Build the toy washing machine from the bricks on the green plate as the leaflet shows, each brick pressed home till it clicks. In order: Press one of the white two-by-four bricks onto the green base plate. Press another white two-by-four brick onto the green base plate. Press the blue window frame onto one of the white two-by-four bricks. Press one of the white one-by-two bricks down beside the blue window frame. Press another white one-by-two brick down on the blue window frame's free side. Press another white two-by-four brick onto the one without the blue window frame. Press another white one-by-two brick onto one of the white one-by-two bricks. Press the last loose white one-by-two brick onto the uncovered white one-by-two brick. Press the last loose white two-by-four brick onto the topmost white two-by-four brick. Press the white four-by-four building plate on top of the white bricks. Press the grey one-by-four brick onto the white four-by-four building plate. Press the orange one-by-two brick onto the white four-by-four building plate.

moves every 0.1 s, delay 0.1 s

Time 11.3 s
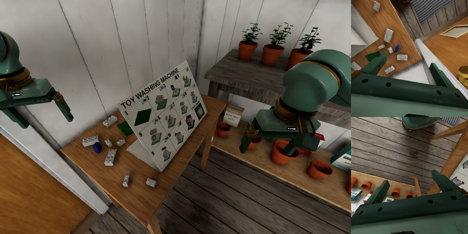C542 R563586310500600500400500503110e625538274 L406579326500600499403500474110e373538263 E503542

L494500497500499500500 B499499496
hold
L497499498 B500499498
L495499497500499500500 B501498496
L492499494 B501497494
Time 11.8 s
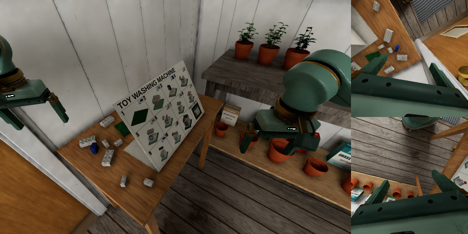C542 R563585310500600500400500503110e625538274 L403579325500600499404500473110e372538261 E503542

L489499492500498500500 B501497491
L486499489500497500500 B502496488
L483500487500497500500 B502495486
L481500486500497500500 B502494484
L478499484500496500500 B502493482
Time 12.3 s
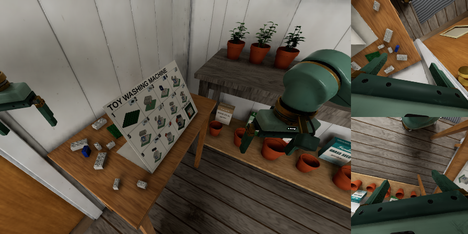C542 R563586310500600500400500503110e625538274 L396579319501600499405500469110e369539254 E503542

L476499482500496501500 B503492480
L475500480500496501500 B503492478
L475500479499496500500 B503492477
L474500477499495500500 B503491477
L473500476500495500500 B503491476
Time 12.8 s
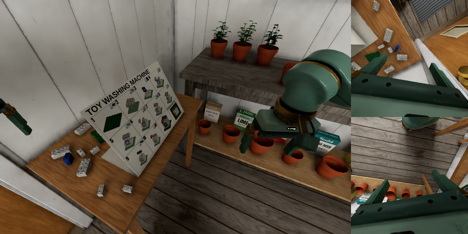C542 R563585310500600500400500503110e624538275 L383579309500600499408500462110e366539241 E503542

L474500476500495500500 B503491476
L474499476500495500500 B503491476
L475499477500495500500 B503491477
L477499477500496500500 B503492477
L478500477499496500500 B503492478
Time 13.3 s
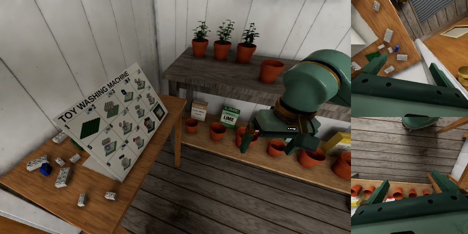C542 R563585310500600500400500503110e624538275 L370579297501600500411500454110e365539226 E503542

L479500478499496501500 B503493480
L482500480500496501500 B503493482
L484500482500497500500 B502494484
L486500484500497500500 B502495486
L489500487500497500500 B502496488
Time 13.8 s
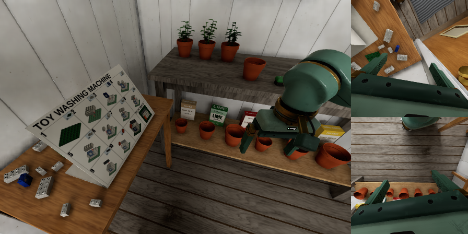C542 R563586310500600500400500503110e625538274 L361579286501600499415500448110e366539216 E503542

L491500490 B501496491
L494500493 B501497493
L497499495500499500500
hold
hold
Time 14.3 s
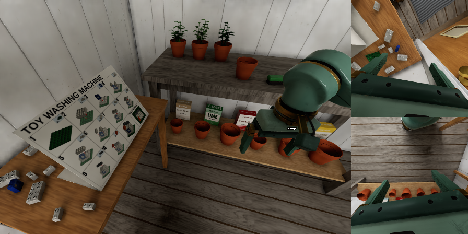C542 R563586310500600500400500503110e625538274 L357579282500600499416500446110e367539212 E503542

hold
hold
hold
hold
E505500
E524500
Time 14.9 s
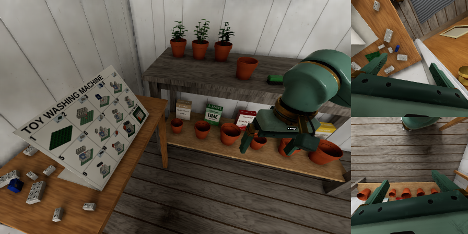C542 R563585310500600500400500503110e626538274 L357579282501600499416500446110e367539212 E503542

E555500
E590499
E618499
E633499
E633499
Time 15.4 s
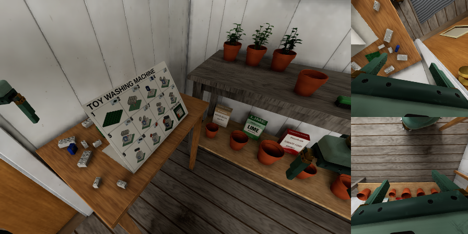C542 R589586282500600500408500540110e633538225 L388579333500600499402500481110e370539264 E525542

E617499
E588499
hold
hold
hold
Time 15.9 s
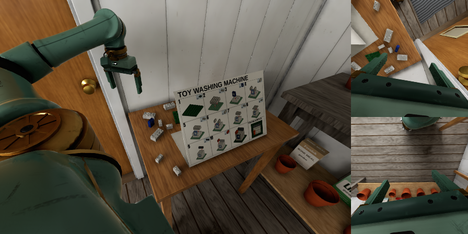C542 R604586234500600500440500580110e615538163 L453579376500600499405500531110e405539325 E554542

hold
hold
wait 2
L503494504500499500468
L506493509500498500500
L510513515500497500500
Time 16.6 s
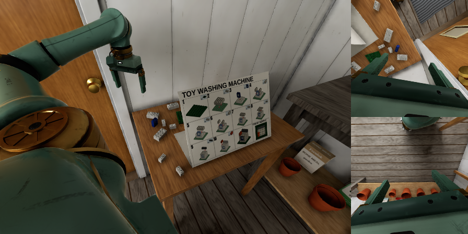C542 R604586233500600500441500581110e614538161 L456578378500600499405500532090e407539328 E555542

L514538520500496500500
L516551523501495500500
L516553524501495500500
L516552523501495499500
L515552523502496499500
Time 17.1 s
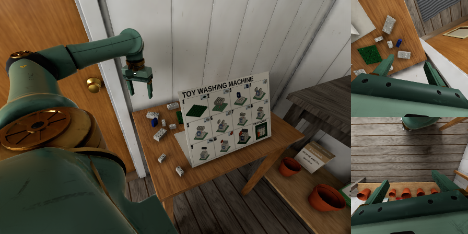C542 R604586232500600500441500581110e614538161 L463596388499600498403500525078e414540335 E555542

L513550520502496500500
L511547517501496500500
L507538511501497499500
L504529506502498499500
L501515502
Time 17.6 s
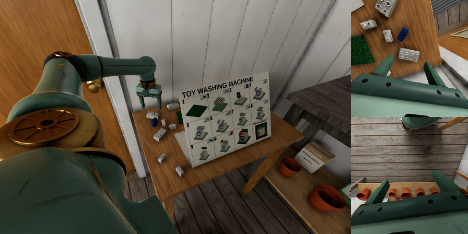C542 R604586232500600500441500581110e614538161 L469621398500600499402500517078e427544344 E555542

L500505500
hold
hold
L499504500500499500500
L499509500
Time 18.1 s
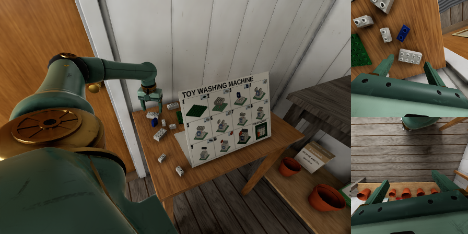C542 R604586232500600500441500581110e614538161 L469625398500600500401500517078e428544344 E555542

L499512500
L499511500
L500510500
L500509499
L500507499
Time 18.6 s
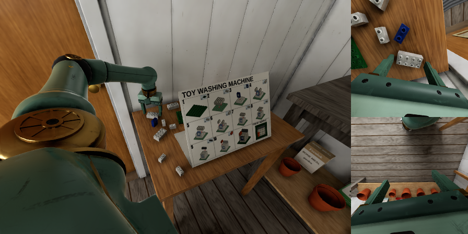C542 R604586232500600500441500581110e614538161 L469631398500600500401500516078e430546345 E555542

L499504500500500500460
L500501500500500500460
L500500500500500500460
L500499500500500500490
L499499500500500500490
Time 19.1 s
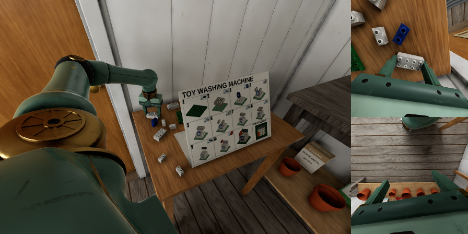C542 R604586232500600500441500581110e614538161 L469633398500600500401500516062e430546346 E555542

L499495499500500500490
L500490499
L500485500
L501480500500499500500
L510472500500496500500
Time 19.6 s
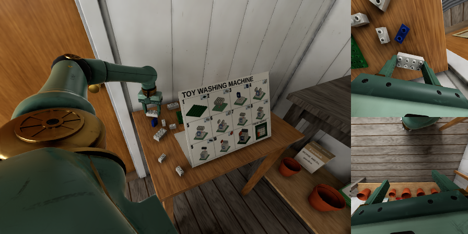C542 R604586232500600500441500581110e614538161 L469628398500600500401500516062e429545345 E555542

L522468501500492500500
L539479502500490500500e523499512
L553494504499489500500e537501515
L560500505500489500500e547502517
L560501504500489500500
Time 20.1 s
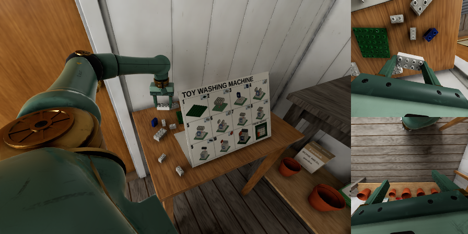C542 R604586232500600500441500581110e614538161 L487619400500600499400500500062e437544349 E555542

L556501503501489499500
L550504502501490499500
L535511502500493500500
L521516501500495500500
L508514501501497499500
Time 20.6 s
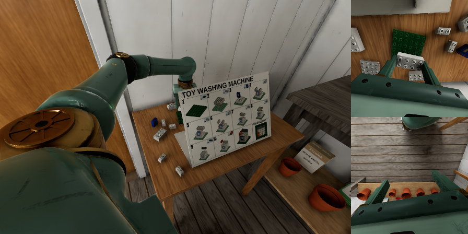C542 R604586232500600500441500581110e614538161 L511622402499600499401499483062e460547354 E555542

L502508500501498499500
L500503500
hold
hold
L499500499
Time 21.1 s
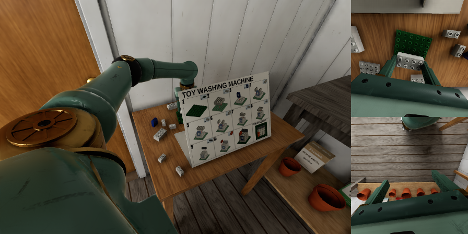C542 R604586232500600500441500581110e614538161 L513626403500600500402500480062e464549354 E555542

hold
hold
hold
L500503501
L500507501
L500509500
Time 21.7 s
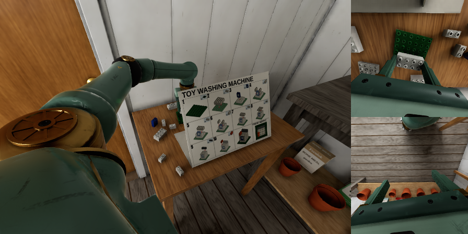C542 R604586232500600500441500581110e614538161 L513627403500600500402500480062e464549354 E555542

L500509500
L500506500
L500505500
L500506500
L500509500
